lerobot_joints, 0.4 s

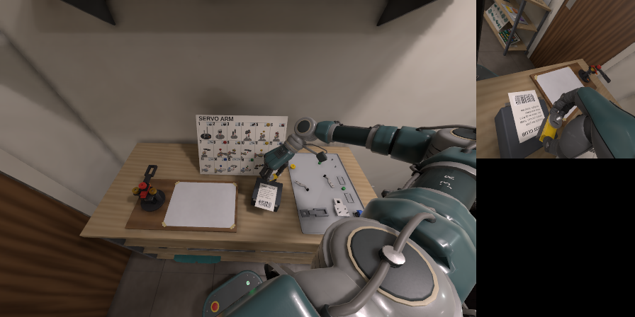R joints 77 90 -100 104 128 -61 -91, 366 -338 155, 1 5 -100, 7 100 5, 36, tips 15 22 124, 24 73 125, 6 73 125, -10 43 56, -22 42 51. Torso joints 777. Base. Head -29 50. Camera 119 -43 694, 56 -31 -77, -49 -87 0
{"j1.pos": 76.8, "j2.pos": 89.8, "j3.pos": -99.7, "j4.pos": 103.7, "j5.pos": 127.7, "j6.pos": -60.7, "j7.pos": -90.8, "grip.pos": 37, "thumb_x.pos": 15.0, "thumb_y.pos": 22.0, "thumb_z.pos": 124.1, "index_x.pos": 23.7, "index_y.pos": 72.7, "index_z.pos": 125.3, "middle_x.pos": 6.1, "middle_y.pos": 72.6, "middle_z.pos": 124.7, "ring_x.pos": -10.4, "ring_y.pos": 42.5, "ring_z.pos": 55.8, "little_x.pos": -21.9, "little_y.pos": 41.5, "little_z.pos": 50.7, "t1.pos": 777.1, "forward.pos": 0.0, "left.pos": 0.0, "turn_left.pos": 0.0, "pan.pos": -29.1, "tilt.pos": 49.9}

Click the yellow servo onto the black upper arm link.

{"j1.pos": 76.7, "j2.pos": 90.2, "j3.pos": -99.7, "j4.pos": 103.5, "j5.pos": 128.0, "j6.pos": -60.9, "j7.pos": -91.5, "grip.pos": 22, "thumb_x.pos": 16.7, "thumb_y.pos": 38.0, "thumb_z.pos": 120.5, "index_x.pos": 22.7, "index_y.pos": 65.2, "index_z.pos": 123.4, "middle_x.pos": 6.0, "middle_y.pos": 66.1, "middle_z.pos": 122.6, "ring_x.pos": -10.7, "ring_y.pos": 42.8, "ring_z.pos": 55.5, "little_x.pos": -21.4, "little_y.pos": 41.1, "little_z.pos": 50.9, "t1.pos": 777.2, "forward.pos": 50.2, "left.pos": 85.5, "turn_left.pos": 0.0, "pan.pos": -29.0, "tilt.pos": 50.0}
